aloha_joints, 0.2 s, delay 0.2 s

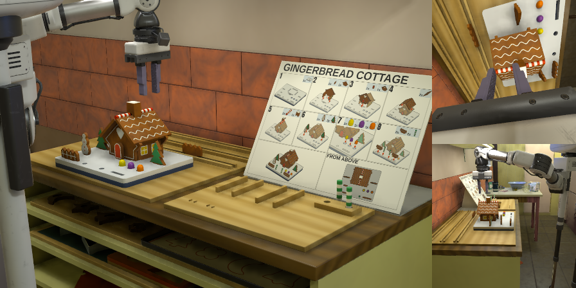R joints -57 112 78 96 67 99 57, 730 39 1051, -1 0 -100, -99 17 1, 31. Torso joints 587. Base. Camera -602 -1051 1360, 80 54 -26, 55 -83 -2
[-0.988, 1.949, 1.367, 1.676, 1.167, 1.724, 0.987, 0.29, 0.587, 0.000, 0.000, 0.000]

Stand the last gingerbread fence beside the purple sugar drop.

[-0.740, 1.876, 1.517, 1.508, 1.271, 1.641, 0.957, 0.29, 0.587, 0.000, 0.000, 0.000]
